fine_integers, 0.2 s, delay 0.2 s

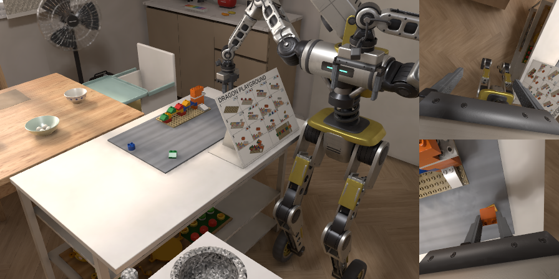R -4 -584 103, 0 0 -100, -100 4 0, 30. L 308 147 446, 0 0 -100, 0 -100 0, 110. Base. Camera 1360 556 924, -63 -58 -52, -67 74 -1
-355,-58372,10266,21724,-22692,-11,3034,30832,14656,44579,31409,0,14,11000,0,0,0

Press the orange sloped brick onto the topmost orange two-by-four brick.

974,-62836,12542,13634,-28316,-33,0,30849,14656,44559,31409,2,3,11000,5,-2,-1
